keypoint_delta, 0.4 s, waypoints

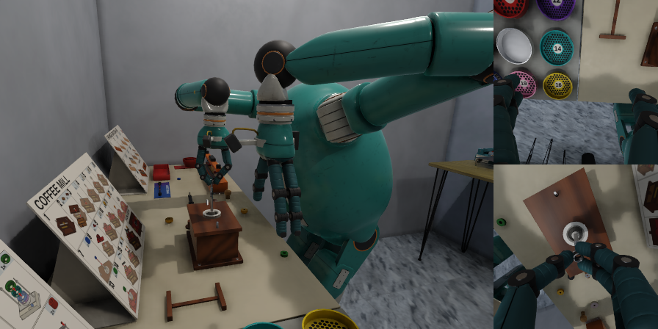R -90 230 768, -4 100 0, -100 -4 9, 2, tips 0 -11 146, 12 8 147, -12 9 147. L 46 191 467, 0 100 -1, -28 0 96, 126, tips 0 75 145, 12 -74 147, -12 -74 147. Base. Camera 442, 0 24 97, 100 -2 0

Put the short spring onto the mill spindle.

R500530500495500500504501499t500504499i500498499m500495498 L499500500500499501500500501 B500499500
